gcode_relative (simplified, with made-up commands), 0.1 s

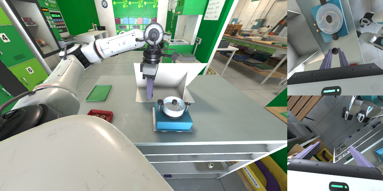R 397 -333 1139, 0 0 -100, 0 100 0, 128. L 405 324 1026, -1 0 -100, -82 -57 0, 26. Base. Head 48 39. Camera 127 64 1324, 52 58 -63, 74 -67 0

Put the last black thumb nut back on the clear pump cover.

T2 G91 G1 X14.4 Y-16.7 Z5.5 A-0.1 B0.0 C3.3 S17.6
